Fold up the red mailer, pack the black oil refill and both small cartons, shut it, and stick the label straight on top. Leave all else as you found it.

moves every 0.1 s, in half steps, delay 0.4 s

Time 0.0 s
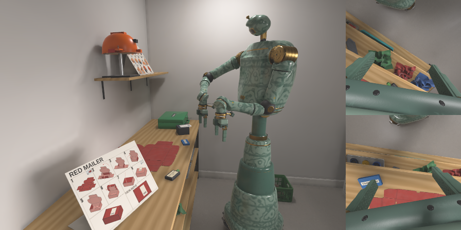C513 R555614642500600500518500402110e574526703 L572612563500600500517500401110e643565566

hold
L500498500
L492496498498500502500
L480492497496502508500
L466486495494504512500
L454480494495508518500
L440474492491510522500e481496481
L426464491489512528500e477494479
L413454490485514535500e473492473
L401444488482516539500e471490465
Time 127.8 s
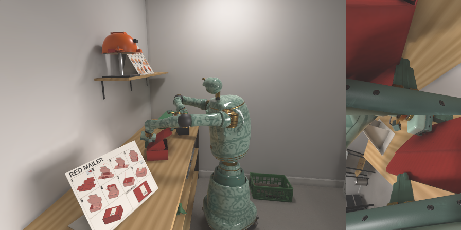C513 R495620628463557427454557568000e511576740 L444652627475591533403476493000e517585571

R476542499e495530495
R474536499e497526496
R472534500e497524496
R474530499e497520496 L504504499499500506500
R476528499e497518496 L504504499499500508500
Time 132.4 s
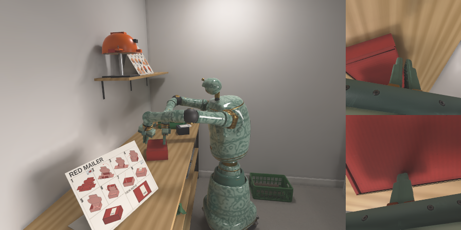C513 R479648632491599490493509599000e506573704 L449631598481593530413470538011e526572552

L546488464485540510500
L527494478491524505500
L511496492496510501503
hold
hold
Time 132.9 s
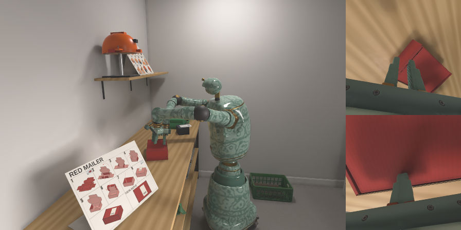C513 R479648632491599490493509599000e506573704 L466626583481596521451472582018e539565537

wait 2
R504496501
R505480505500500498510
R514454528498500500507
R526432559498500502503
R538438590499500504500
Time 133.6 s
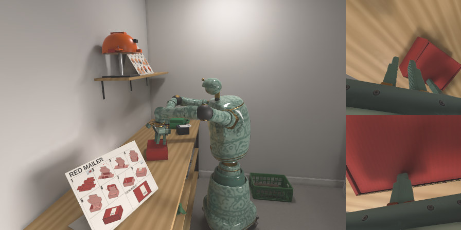C513 R479648632491599490493509599000e506573704 L470625581482596520460475588021e542564535

R546456607497498504506
R549470612
R550470614498500502506
R550468614499500504500
R552468614499500504506
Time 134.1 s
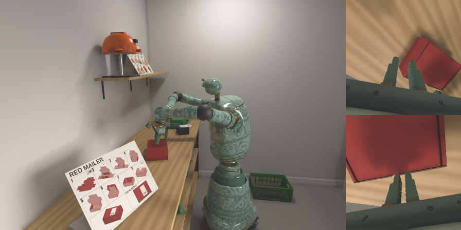C513 R484637643489599489493510599009e508565717 L470625581482596520460474588021e542564535

R550470614498500502500e580498614
R547472611498498502503e589504607
R540476591498498502500
R531484566
R517492536
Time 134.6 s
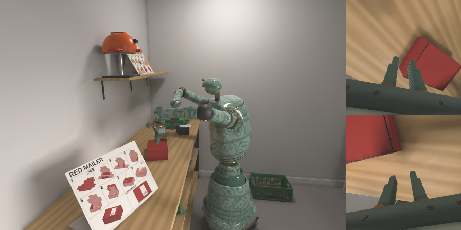C513 R496629673485598486492513599027e521560749 L469625581482596520460474588021e542564535

hold
R502498502
hold
B500500499
B496502490
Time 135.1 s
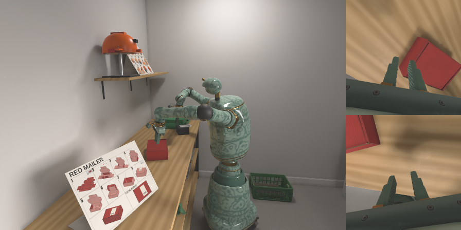C513 R505624693483597484491515598030e539563769 L470625581482596520460475588021e542564535

B490506473
B483510456
B479513444
B477514438
B477513440
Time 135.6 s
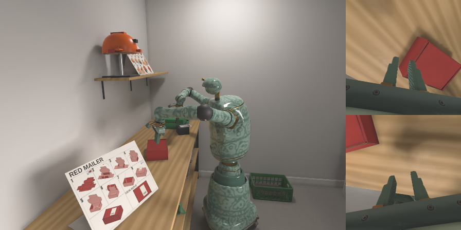C513 R506624694484597485492514599030e541563770 L469625582482596520461475589021e542564535

B480511449
B486508463
B493504481
hold
hold
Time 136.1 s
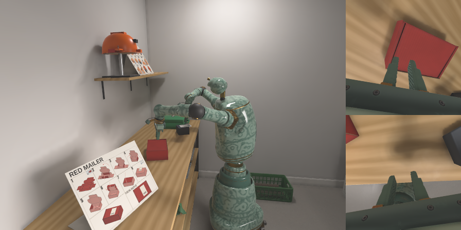C513 R527624708481597488511514598030e575563775 L469625605486596523479475594021e531564545

hold
hold
hold
R496502500496502502500
R486504497492504506500
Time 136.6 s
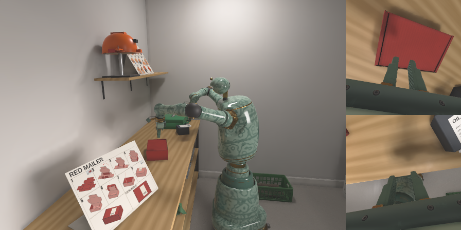C513 R535624712480597489518514597030e588563776 L470625613488596524485475596021e528564549

R477508497484508509500
R468510496480514513500
R458514498472518516500
R451514503466522521500
R446514510462526523500
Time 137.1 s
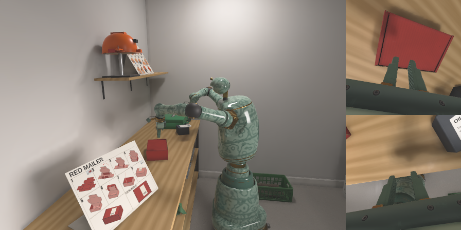C513 R533624711479597487519517597030e588564776 L470625613488596524485475596021e528564549

R443512520459530526500
R444510532455532528500
R452508545452536531500
R461508560452538531500
R473508575454538530500
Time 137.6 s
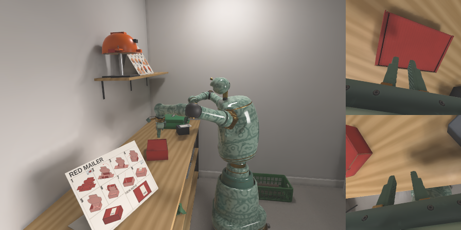C513 R522628712461586468530545584030e593575781 L470625613488596524485475596021e528564549

R489508587457536531500
R510506594460534533500
R528506597463532531500
R546502593471526528500
R562502589475522528500
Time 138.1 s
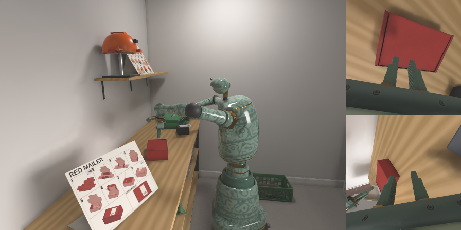C513 R510631724430556456535581547030e610589785 L470625613488596524485475596021e528564549

R575498579481514526500
R583494567483508522500
R586492553488504518500
R586490539492502517500
R582490528495498513500
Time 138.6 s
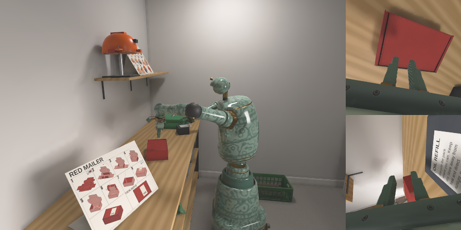C513 R518632748409522465519597512030e633592782 L470625613488596524485474596021e528564549

R573490519495496509500
R564492512496494506500
R553492506498494505500
R538494501500494504500
R522496501
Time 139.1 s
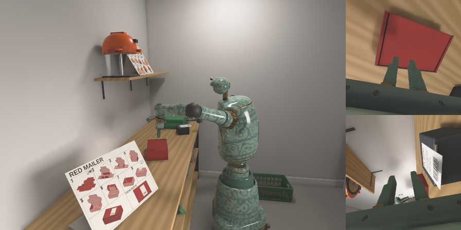C513 R540630762405504468504600502030e650586776 L470625613488596524485474596021e528564549

hold
hold
hold
R497530503500498500500
R490560507
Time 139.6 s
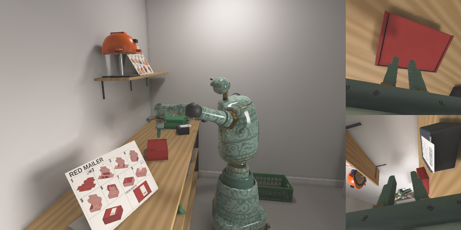C513 R552629764407500464500600500030e656581772 L470625613488596524485475596021e528564549

R477572503500498500500
R467566494500498500497
R454552485
R448538479
R452522479
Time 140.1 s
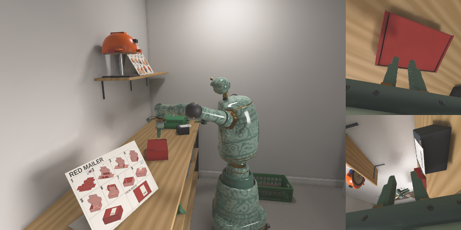C513 R551637764407500463500600500030e652583774 L470625613487596524485475596021e528564549

R462508483
R481500491
R494498496
hold
R500498500500500500473
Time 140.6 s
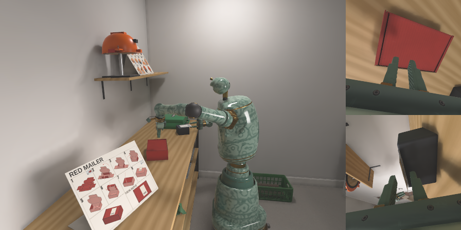C513 R539648760408500462500600500027e636591782 L470625613488596524485475596021e528564549

hold
hold
hold
hold
R507496501
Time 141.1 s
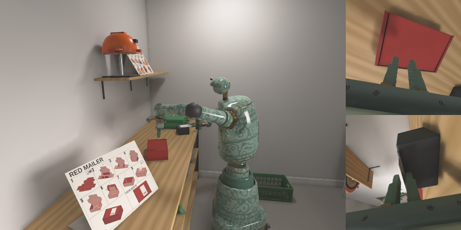C513 R537648760408500462500600500000e635592782 L470625613488596524485475596021e528564549

R514492503
R526486504
R533478506
R543470508
R550466509
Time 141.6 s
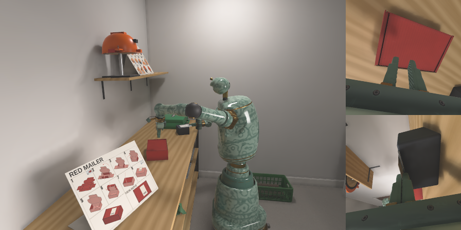C513 R538647760408500462500600500000e635592782 L470625613488596524485475596021e528564549

R550460511500500500500
R548456510
R538450508
R528446503
R516452502e531476476
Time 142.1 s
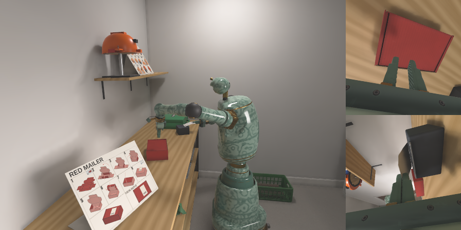C513 R548640762407500462500600500000e645587778 L470625613488596524485475596021e528564549

R507462501e523486482
R503478501
hold
hold
hold
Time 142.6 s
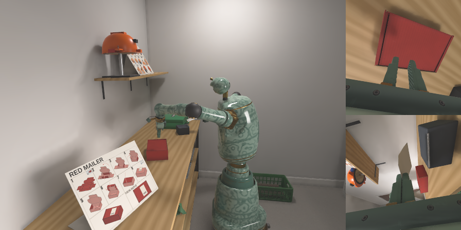C513 R556628763407501462501600500000e656578771 L470625613488596524485475596021e528564549

R472498464
R442496431
R428496413
R429498415500502500500e468548527
R431498414e458556529
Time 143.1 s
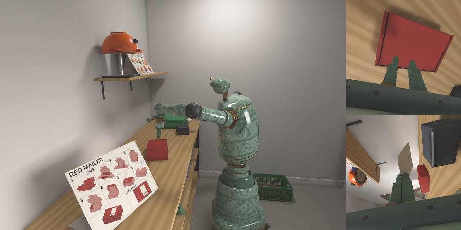C513 R555626763407500462500600500000e658577770 L470625613488596524485475596021e528564549

R430496412e440556532
R430496412
R430496412
R432498412
R432500412
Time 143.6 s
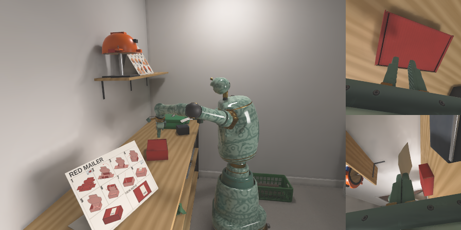C513 R537626741407499463499600500000e649587776 L471625613487596524485475596021e528564549

R430500412
R428500413
R430500412
R433500414
R435504410500502500500
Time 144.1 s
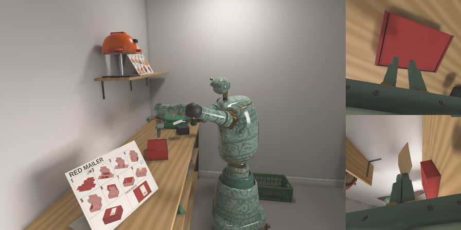C513 R518625719407500463500600500000e621594785 L470625613487596524485475596021e528564549

R441508408500504500500e373522443 L497500499500500500492
R449514402500506500500e379528430 L473508498500502504500
R459516400500506500500e392536420 L446516497501504506495
R464516396499506498500e404542413 L433520496499504509500
R464510396499506498500e414540406 L436518497499504509495
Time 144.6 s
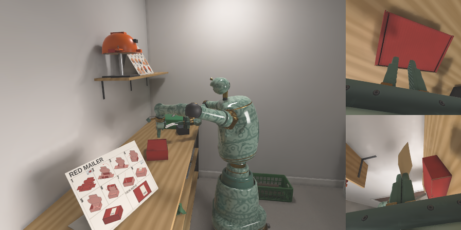C513 R500626696407500463500600500000e584599779 L470625613487596524485475596016e528564549

R466502395500506500500e425536401 L447512499499504509500
R466498395502506499500e434532398 L462510497501504506500
R463496394500506500500e442526394 L480504498500502504500
R464496396500506500500e452522392
R466494395500506500500e460516391
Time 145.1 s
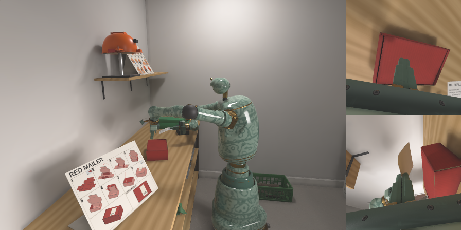C513 R490629670405500468500600499000e557608758 L456629612483596524490474596000e524567555

R468494399e468510394
R473494416500504500500e479506411 L500500500
R481496441
R491496469
hold
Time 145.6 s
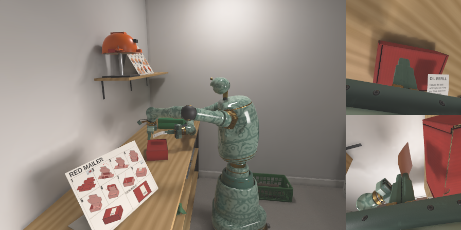C513 R480628642404500472500600500000e543614731 L453630612481595524492474596000e522569557

hold
R500500500
hold
hold
hold
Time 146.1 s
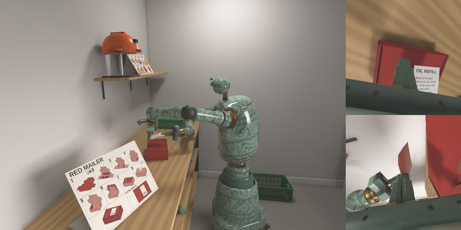C513 R476627632403500474500600500000e540615717 L452630612481595524492474596000e522569558

L503498501
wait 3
R500512500500500496500 L506506519494500501500
R500526500501500491500 L509512537487498499500
R498534501501500491500 L511516545484498498500
R498534501502500490500 L510518544486500497500
R499534498502500488500 L509524542491500495500
R502534499502500488500e498502496 L507528543497500493500
